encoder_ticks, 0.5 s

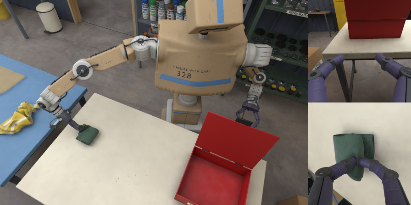R joints 79 68 -136 31 -35 79 -158, 306 -609 42, 22 56 -80, -40 -69 -60, 0, tips 0 -11 144, 0 5 142. L joints -56 -4 41 122 -52 26 97, 199 310 74, 93 -33 -17, -33 -94 1, 58, tips 0 38 146, 0 -37 147. Torso joints 515. Base. Camera 802 -157 1025, -59 -5 -80, -9 100 1
2949,2818,505,2406,1647,2944,253,0,0,-11,144,0,5,142,1412,2002,2519,3431,1451,2345,3150,58,0,38,146,0,-37,147,515,0,0,2048

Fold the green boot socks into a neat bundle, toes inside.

2984,2830,499,2435,1616,2923,237,38,0,-30,145,0,31,147,1412,2002,2519,3431,1451,2345,3150,58,0,39,146,0,-37,146,515,0,0,2048
